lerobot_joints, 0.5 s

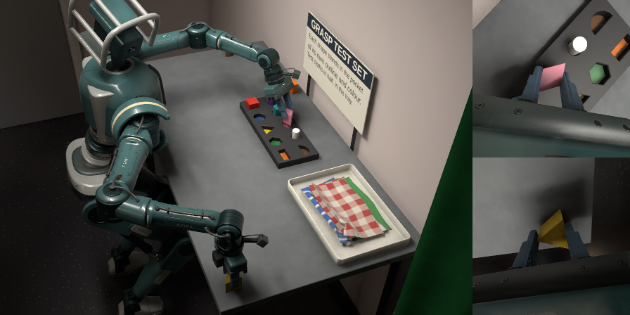R joints 84 120 -87 92 93 -87 -32, 170 -666 38, 0 1 -100, 7 -100 -1, 41. L joints 94 6 -93 63 96 -61 -3, 591 -81 77, 23 -41 -88, -85 -52 2, 28. Torso joints 268. Base. Camera -117 -1516 1247, 25 71 -66, 94 -33 0
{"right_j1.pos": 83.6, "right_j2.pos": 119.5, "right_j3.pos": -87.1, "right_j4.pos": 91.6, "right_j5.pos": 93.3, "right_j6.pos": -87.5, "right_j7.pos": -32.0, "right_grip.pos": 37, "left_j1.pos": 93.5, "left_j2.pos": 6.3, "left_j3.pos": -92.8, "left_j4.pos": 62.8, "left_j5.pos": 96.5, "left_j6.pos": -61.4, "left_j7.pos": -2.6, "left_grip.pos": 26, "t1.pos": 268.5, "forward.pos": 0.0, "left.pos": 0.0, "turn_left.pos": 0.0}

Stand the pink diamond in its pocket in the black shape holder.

{"right_j1.pos": 83.6, "right_j2.pos": 119.5, "right_j3.pos": -87.0, "right_j4.pos": 91.5, "right_j5.pos": 93.3, "right_j6.pos": -87.6, "right_j7.pos": -32.1, "right_grip.pos": 28, "left_j1.pos": 93.4, "left_j2.pos": 6.2, "left_j3.pos": -94.3, "left_j4.pos": 62.7, "left_j5.pos": 97.1, "left_j6.pos": -60.0, "left_j7.pos": -2.7, "left_grip.pos": 0, "t1.pos": 267.9, "forward.pos": 0.0, "left.pos": 0.0, "turn_left.pos": 0.0}
